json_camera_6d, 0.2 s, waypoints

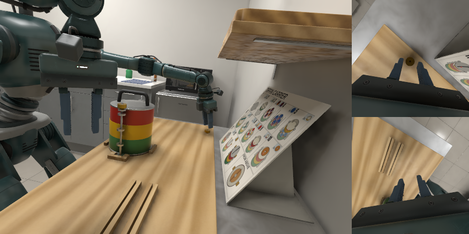R -171 17 352, -11 96 26, -86 4 -51, 34. L 151 33 910, 13 93 34, 32 28 -90, 37. Base. Camera 1127, 11 -96 -26
{"right": {"position": [-0.171, 0.017, 0.352], "rotation": [0.497, 0.276, -0.822, -0.860, 0.035, -0.508], "gripper": 0.034}, "left": {"position": [0.151, 0.033, 0.910], "rotation": [0.939, -0.221, 0.264, 0.321, 0.282, -0.904], "gripper": 0.037}, "base": [0.000, 0.000, 0.000]}

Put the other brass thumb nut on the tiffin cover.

{"right": {"position": [-0.171, 0.017, 0.352], "rotation": [0.497, 0.276, -0.823, -0.861, 0.035, -0.508], "gripper": 0.034}, "left": {"position": [0.150, 0.050, 0.914], "rotation": [0.936, -0.224, 0.272, 0.329, 0.282, -0.901], "gripper": 0.037}, "base": [0.000, 0.000, 0.000]}
